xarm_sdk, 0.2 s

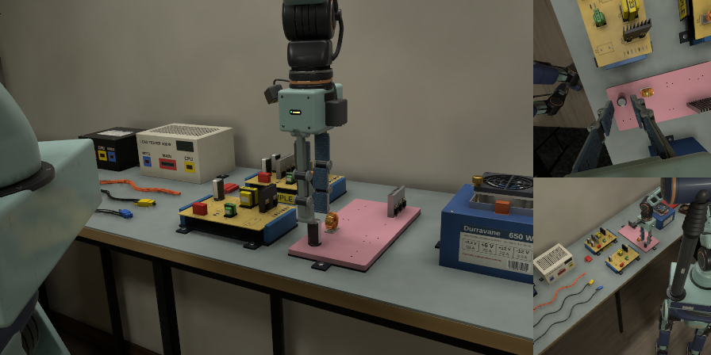R 376 319 79, -1 0 -100, 60 80 -1, 38. Base. Camera 266 -428 350, 5 96 -28, 100 -7 -5
arm.set_servo_cartesian([376.3, 319.4, 79.4, -179.7, -0.2, 143.1])
arm.set_gripper_position(235)
base.move(0.0, 0.0, 0.0)

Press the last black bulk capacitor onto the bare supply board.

arm.set_servo_cartesian([376.2, 319.2, 65.0, -179.7, -0.2, 143.1])
base.move(-0.1, 0.0, 0.0)
